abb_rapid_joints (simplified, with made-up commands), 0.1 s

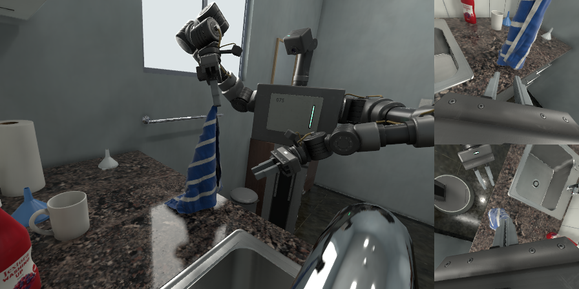R joints 141 33 -117 101 -57 38 -123, 536 -176 339, 19 35 -92, 90 31 31, 2. L joints 95 27 -111 128 -13 -40 -76, 490 -39 128, 47 -75 -47, -85 -53 0, 30. Torso joints 744. Camera 1088 99 396, -86 -41 -29, -45 89 7
T_ROB_R: MoveAbsJ [140.7,32.6,-116.7,100.8,-57.2,37.7,-123.3], v10, fine, tool0;
T_ROB_R: g_MoveTo 1.7;
T_ROB_L: MoveAbsJ [94.6,26.8,-110.6,127.6,-12.5,-39.7,-76.4], v10, fine, tool0;
T_ROB_L: g_MoveTo 29.9;
Set_torso [744.2];

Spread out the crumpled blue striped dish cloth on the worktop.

T_ROB_R: MoveAbsJ [140.1,34.5,-115.9,105.4,-55.9,36.6,-124.6], v200, fine, tool0;
T_ROB_R: g_MoveTo 0.0;
